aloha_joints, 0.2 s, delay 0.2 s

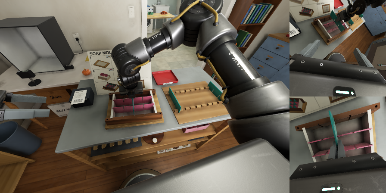R joints 113 5 -114 107 -69 -2 20, 531 -66 123, 33 -5 -94, -16 -99 0, 3. L joints 81 70 -40 138 -65 27 -54, 397 227 311, 23 -75 -63, -82 -50 29, 110. Torso joints 726. Base. Camera 126 -22 561, 65 -19 -74, -28 -96 0
[1.407, 1.220, -0.694, 2.402, -1.133, 0.475, -0.948, 1.00, 1.978, 0.082, -1.998, 1.874, -1.197, -0.041, 0.344, 0.03, 0.726, 0.000, 0.000, 0.000]

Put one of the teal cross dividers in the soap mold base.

[1.407, 1.221, -0.694, 2.402, -1.133, 0.475, -0.948, 1.00, 1.957, 0.078, -2.007, 1.871, -1.191, -0.063, 0.345, 0.00, 0.726, 0.000, 0.000, 0.000]
